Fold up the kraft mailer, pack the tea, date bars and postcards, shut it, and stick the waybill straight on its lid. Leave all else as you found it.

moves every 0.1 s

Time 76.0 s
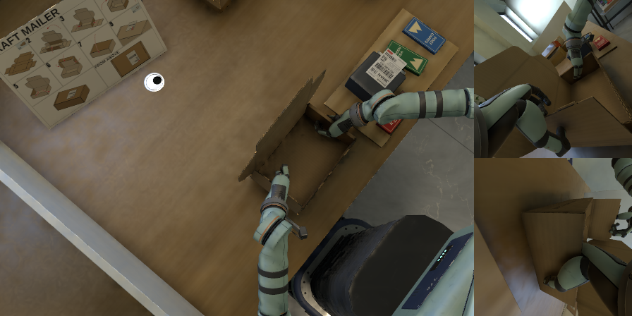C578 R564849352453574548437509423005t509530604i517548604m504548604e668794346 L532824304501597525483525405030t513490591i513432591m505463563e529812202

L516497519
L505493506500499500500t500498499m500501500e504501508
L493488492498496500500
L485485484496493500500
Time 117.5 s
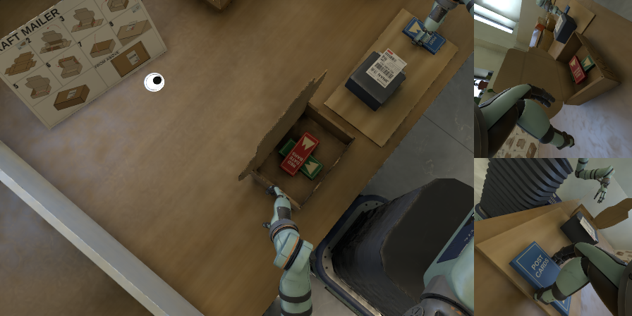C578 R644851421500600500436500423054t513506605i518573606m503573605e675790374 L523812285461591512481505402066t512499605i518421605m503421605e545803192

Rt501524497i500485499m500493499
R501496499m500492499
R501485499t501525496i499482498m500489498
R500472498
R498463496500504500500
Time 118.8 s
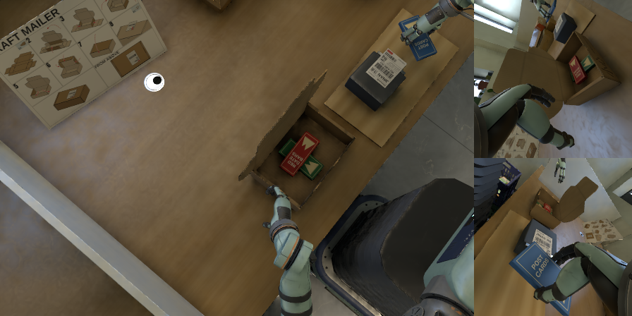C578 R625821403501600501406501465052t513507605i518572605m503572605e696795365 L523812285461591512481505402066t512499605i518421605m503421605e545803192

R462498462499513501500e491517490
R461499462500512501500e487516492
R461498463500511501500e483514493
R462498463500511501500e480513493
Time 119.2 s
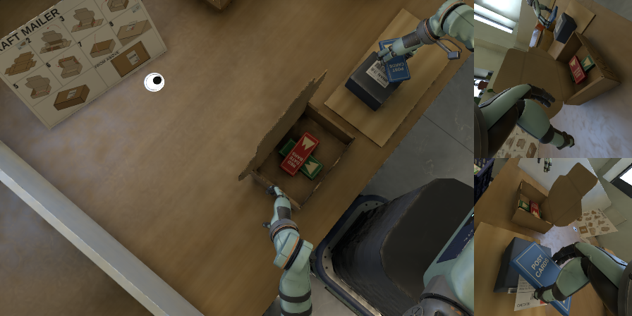C578 R608821386501600500401501483052t513507605i518571605m503572605e690802361 L523812285461591512481505402066t512499605i518421605m503421605e545803192

R462498462500511501500e476513493
R462498462500511501500e473514494
R462498463500512501500e469513493
R462498463500512501500e466512491
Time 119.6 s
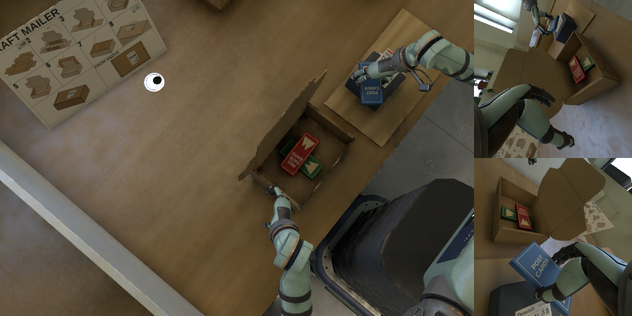C578 R593821372501600500400501499052t513507605i518571605m503572605e678807359 L523812285461591512481505402066t512499605i518421605m503421605e545803192

R463498463500513501500e463512488
R463498463500515501500e460512485
R463498463500517501500e457511480
R465502464500521500500
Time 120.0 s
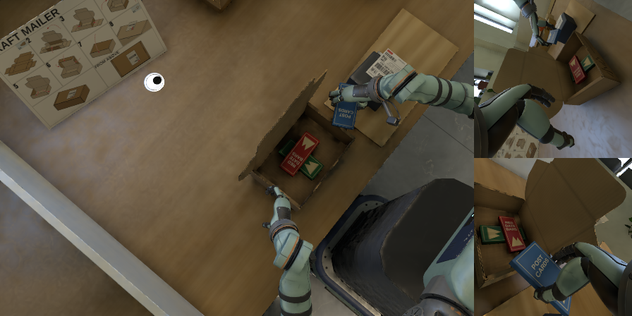C578 R574821354501600500403501524052t513507605i518571605m503572605e660812352 L523812285461591512481505402066t512499605i518421605m503421605e545803192

R467506465500524500500
R467510466500525501500e461505470
R467513466500523501500e464496482
R468516467500515501500e467487498 L501498500
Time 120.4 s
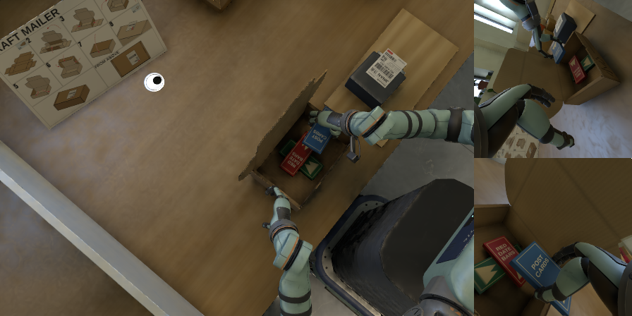C578 R558826338501600500418501558052t513507605i518571605m503572605e643814340 L523812285461591512481505402066t512499605i518421605m503421605e545803192

R470519471500507500500e470481508
R477518479e477483509
R485513487e485489504
R492508493
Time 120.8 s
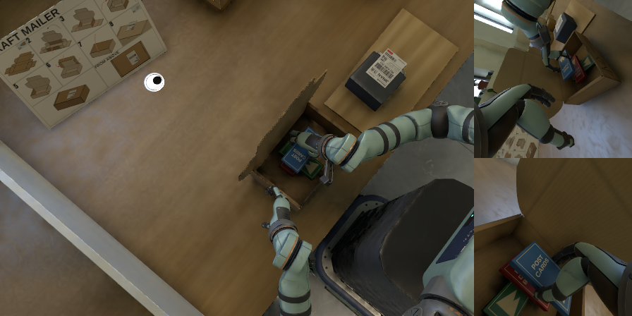C578 R547833328501600500422501563052t513507605i518571605m503572605e632808341 L522812285461591512481505402066t512499605i518421605m503421605e545803192

R497503497
R500500499500500501500
Rt500525496m501491499
hold
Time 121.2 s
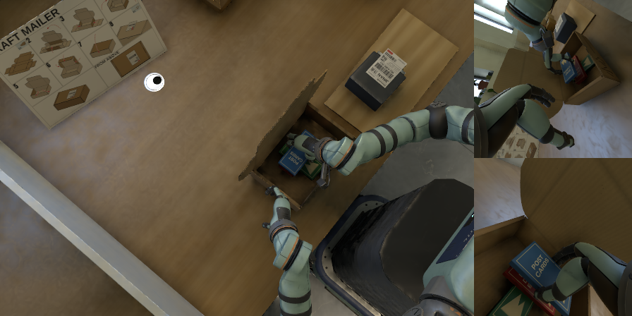C578 R546835327500600500422500563052t513507605i518571605m503572605e632807341 L523812285461591512481505402066t512499605i518421605m503421605e545803192

hold
hold
hold
R503498502 L503498501
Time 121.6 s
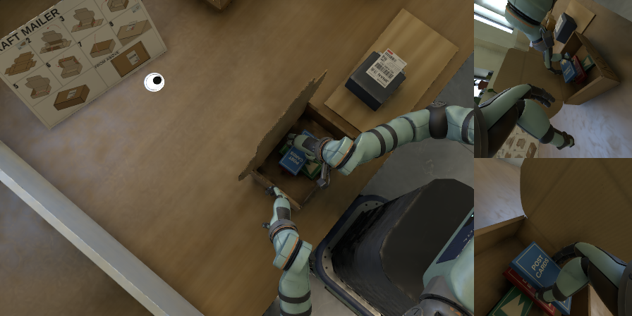C578 R546835327500600500422500563052t512507605i518571605m504572605e632807341 L523812285461591512481505402066t512499605i518421605m503421605e545803192

hold
L502498501
Rt503525496
hold
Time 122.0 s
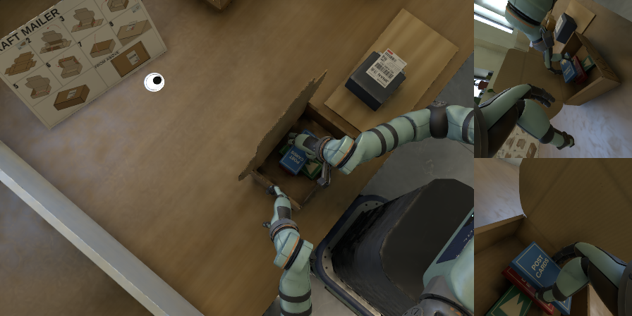C578 R546835327500600500422500563052t512507605i518571605m504572605e632808341 L523812285461591512481505402066t512499605i518421605m503421605e545803193

hold
R501505501 L498496505500507501500
R501514502 L493491512500518502500
R501517502 L489487516501525502500e481486514
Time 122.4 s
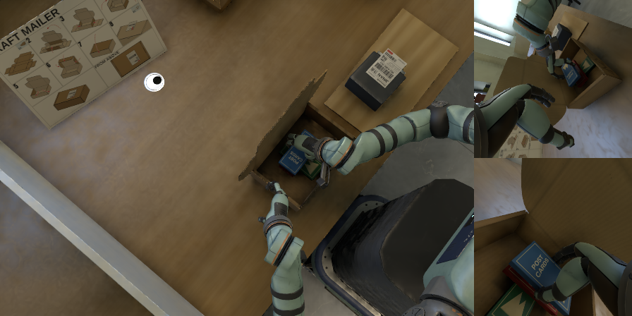C578 R546838328500600500422500563052t513507605i518571605m504572605e633808342 L521811288462591517468505405066t512500605i518421605m503421605e542800194

R501515501 L488486517501527502500e481487518
R501512501 L488486517501527503500e481486522
R502510500t502524496i499484498 L488486517501527503500e481485525
R502506500t501512500i500492500m500496500 L489486517501527503500e482484528
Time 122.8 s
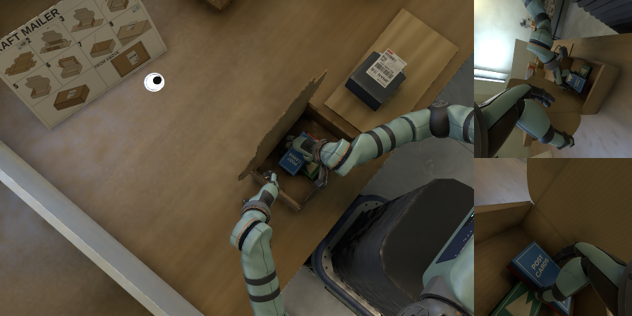C578 R546844328500600500422500563052t513507605i518571605m504572605e634808342 L515805296469589533432504427066t512500605i518421605m503421605e533794203

Rt499500500i500501500m500501500 L489486517501527503500e483483532
R501491499t500499500 L488486518500526503500
R501477500t500499500i500502500m500502500 L488487518500525503500
R509466504t500499500i500502500m500502500e500497504 L492490512501518503500
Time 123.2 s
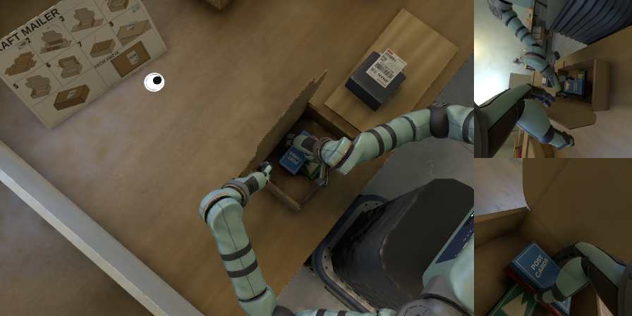C578 R547838328500600500422500563057t513504605i518574606m504574605e633808342 L509799305483588545407501463066t512500605i518421605m503421605e526785218

R521461509t500497500i500503500m500503500e509500508 L498494505
R527459516500499500500t500494500i500505500m500505500e514501511 L502497500500501501500
R528460524501496500500t500495500
R526462529503491500500
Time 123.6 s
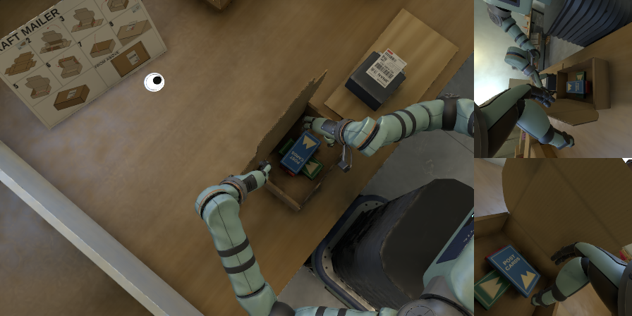C578 R558821337499600501419499559067t512499605i518579606m504579605e639808347 L509799305484587546406500466066t512500605i518421605m503421605e525783220

R524464531505484501500
R520469529506478502500
R516474525507475502500t500501500 L501498500
R512478521508474502500
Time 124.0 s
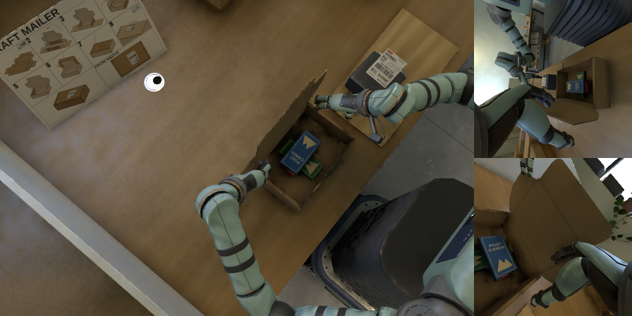C578 R565809349494599510404492528067t512499605i518579606m504579605e650802361 L509799306484587546406500466066t512500605i518421605m503421605e525783220

R509482517507473503500
R507486514507473503500
R505489513507473503500
R503491513507473503500
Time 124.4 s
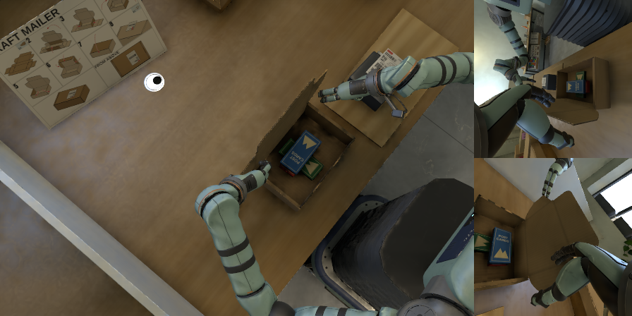C578 R567804355485598516401487491067t513499605i518579606m504579605e660795370 L509799305484587546406500466066t512500605i518421605m503421605e525783220

R502492512507474503500
R501492511507474503500e506493506
R500493510507473503500
R499494509507473503500
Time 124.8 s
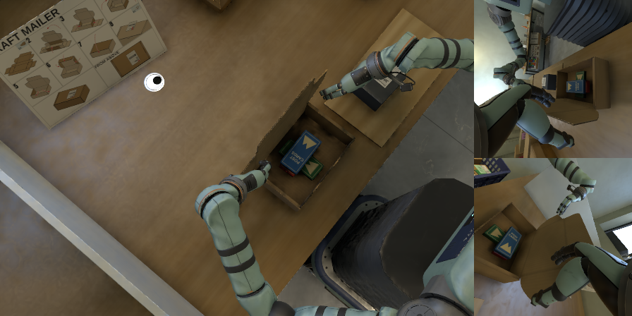C578 R567801360474595518414486450067t513499605i518579606m504579605e663790374 L509799305484587546406500466066t512500605i518421605m503421605e525783220

R498495509507473503500
R498496509508473503500
R497496509508474503500e486495501
R496496509507474503500
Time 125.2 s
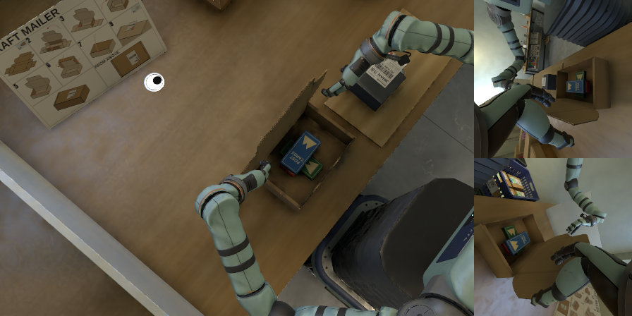C578 R564799365461591515447491416067t513499605i518579606m504579605e660787375 L509799306484587546406500466066t512500605i518421605m503421605e525783220

R494497510507473503500
R493497509508474503500
R493498508507476503500
R494498506505483502500
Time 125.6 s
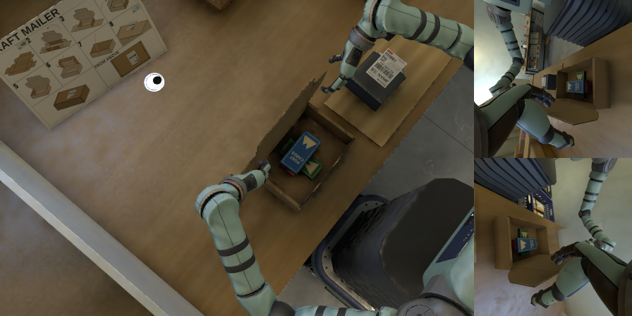C578 R561799368453588507479497402067t513499605i518579606m504579605e651783376 L509799306484587546406500466066t512500605i518421605m503421605e525783220

R497498503503491501500
R500498501502496500500
hold
hold
hold
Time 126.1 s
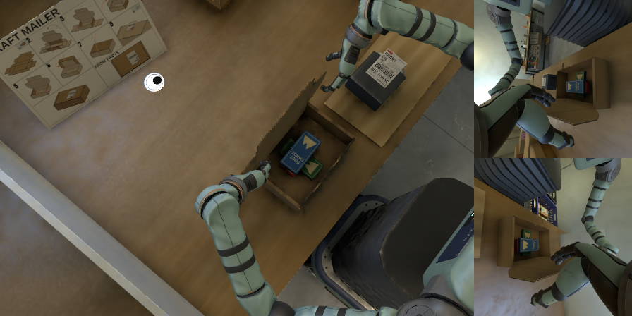C578 R560799369452588506488500401067t513499605i518579606m504579605e649781376 L509799305484587546406500466066t512500605i518421605m503421605e525783220

hold
hold
R501499498 L501499499
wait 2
R499500499 L501500500
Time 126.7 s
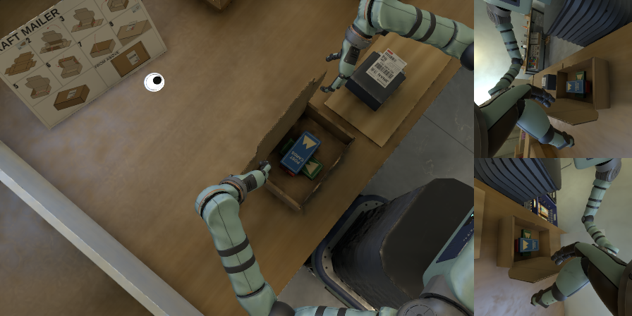C578 R560799369452588506488500401067t513499605i518579606m504579605e649781376 L509799305484587546406500466066t512500605i518421605m503421605e525783220

R493509496500501501500 L501509507
R487517493500502501500 L503518515500499500500
R488518492500505500500 L505518515500496500500
R491514492500509500500 L506514511500493500500
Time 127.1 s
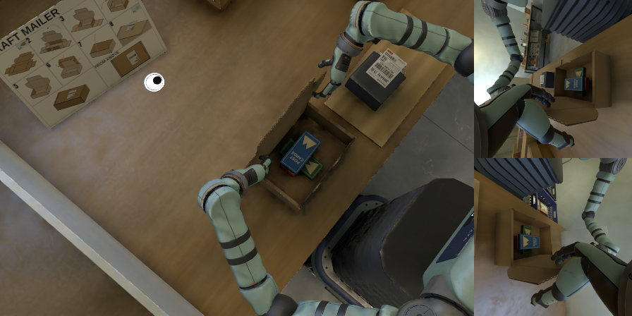C578 R555806367452588508484500401067t513499605i518579606m504579605e646785373 L510806311483588545407501464066t512500605i518421605m503421605e527787224

R497508492501513500500 L507508505500488500500
R502502492501516500500 L508502500500483501500
R504500493500517500500 L508500498500482501500
R504500493500518501500 L507500499500482500500t501500500
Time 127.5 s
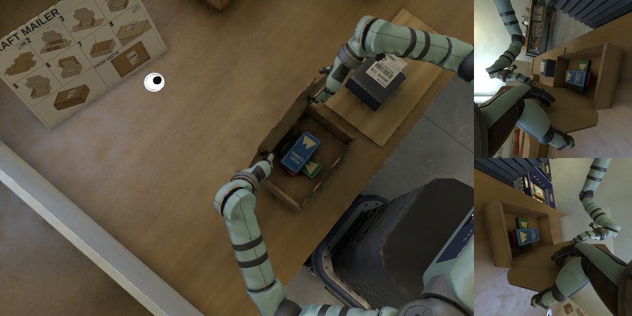C578 R555808364455588518465501406068t512498604i518579606m504579605e650789372 L512808312474588541416500446067t512500604i518421605m504421605e530792220

R502500493500518501500t501501500m499500500e508511495 L507500500500482499500m499501500
R502500492499518500500t502502500e505510495 L508499500500482500500e508511494
R502500491500518500500e505508496 L509499499501482500500t502498500
R502499491500518500500t503503501e503507496 L509499500501482500500t503498501
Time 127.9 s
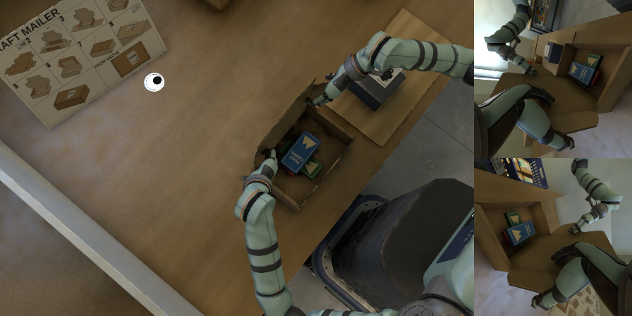C578 R556808361462587531438501422068t511498604i518579606m504578605e653793370 L515808311463588531436500423067t511501604i518421605m504423605e533796217

R501499490500518500500m498502500 L510499501500482500500t503498501m498499500
R500499489500518500500t504502501 L510499502500482500500m498498500
R499500489500518501500m498503500 L511500503500482500500t503497500m498497500
R497500487500518501500t504502501 L512500505500482500500
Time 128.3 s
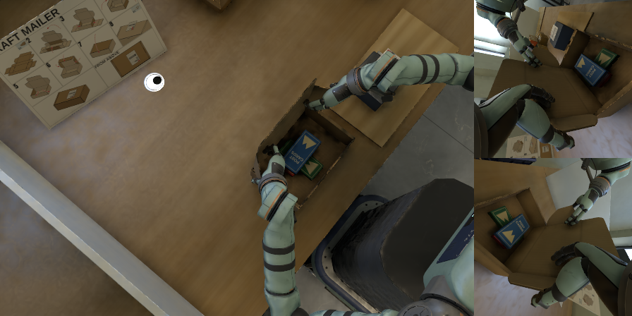C578 R557808358471588538421501439067t512499604i518579606m503578605e653795368 L519808311457588521456500410066t512501605i518421605m503424605e535798217

R495499485500518500500m499504501 L514499508500482500500t503498500m499496500
R492499483500517500500 L516499512500483501500
R489499481501513500500t503502500m499504500 L517499515500487501500m499495501
R489498483m500504500 L515497514
